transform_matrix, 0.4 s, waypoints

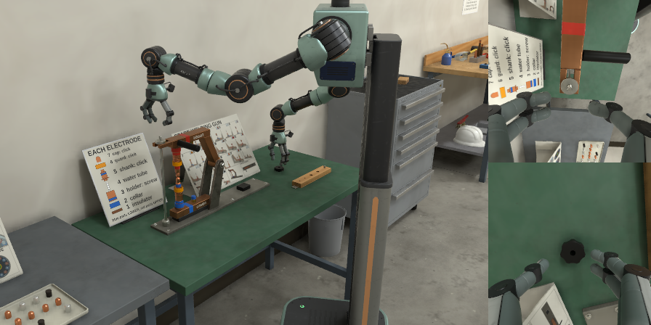R 311 -474 58, 0 0 -100, -71 71 0, 62, tips 0 -40 145, 12 39 146, -12 39 146. L 657 179 415, 0 1 -100, -87 49 1, 49, tips 0 33 129, 12 -32 130, -12 -32 130. Base. Camera 32 1833 940, 18 -92 -36, -98 -19 -1
right matrix: -0.705 -0.709 0.002 0.311 -0.709 0.705 0.005 -0.474 -0.005 0.002 -1.000 0.058; gripper: 0.062; thumb: 0.000 -0.040 0.145; index: 0.012 0.039 0.146; middle: -0.012 0.039 0.146
left matrix: -0.492 -0.871 -0.003 0.657 -0.871 0.492 0.011 0.179 -0.008 0.008 -1.000 0.415; gripper: 0.049; thumb: 0.000 0.033 0.129; index: 0.012 -0.032 0.130; middle: -0.012 -0.032 0.130
base: 0.000 0.000 0.000

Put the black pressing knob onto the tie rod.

right matrix: -0.712 -0.703 -0.006 0.306 -0.703 0.712 -0.004 -0.473 0.007 0.001 -1.000 0.019; index: 0.012 0.039 0.147
left matrix: -0.492 -0.871 -0.003 0.657 -0.871 0.492 0.010 0.179 -0.007 0.008 -1.000 0.415; gripper: 0.048; thumb: 0.000 0.034 0.130; middle: -0.012 -0.033 0.130
